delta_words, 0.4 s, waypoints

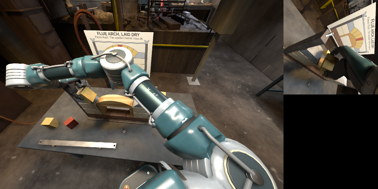R -312 381 347, 42 90 -4, 9 0 100, 51, tips 15 13 125, 24 78 125, 6 78 125, -10 42 56, -22 42 51. Base. Camera 682, 0 75 66, 100 0 0

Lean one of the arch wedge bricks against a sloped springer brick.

R right 7 down 17 away 28 tipaway 0 close 15t503541489i498480496m499479494r500500500l500500501 B500500500
